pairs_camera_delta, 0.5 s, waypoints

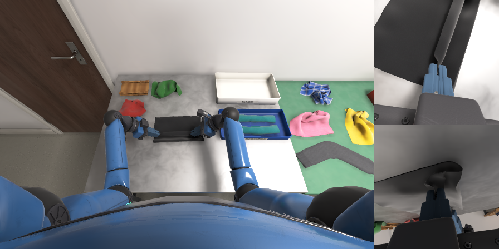R 36 43 847, -64 36 68, -9 85 -52, 2. L -157 47 845, 67 31 68, 24 77 -59, 2. Base. Head 0 60. Camera 785, 0 -50 -87

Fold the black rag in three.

R: position x=+0 y=+4 z=-31 rotation rx=+4.6 ry=-0.9 rz=-2.2 grip=-2 | L: position x=+0 y=+5 z=-29 rotation rx=+4.7 ry=+0.7 rz=+2.7 grip=-1 | base forward=+0 left=+0 turn_left=+0.0
